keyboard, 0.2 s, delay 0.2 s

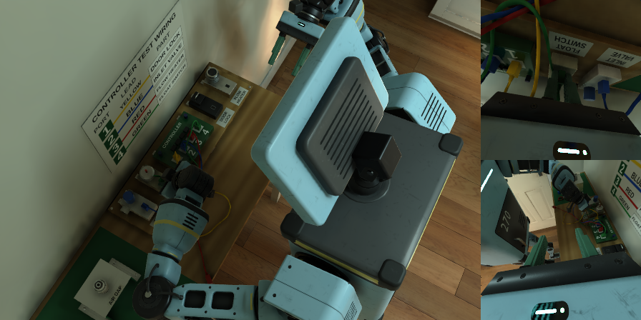R 115 1059 697, -42 52 -74, -86 1 50, 55. L -212 1361 496, -51 81 29, -49 1 -87, 13. Base. Camera 1421, 1 92 38, 100 -1 0

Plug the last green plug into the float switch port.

L> d1 r7 x13
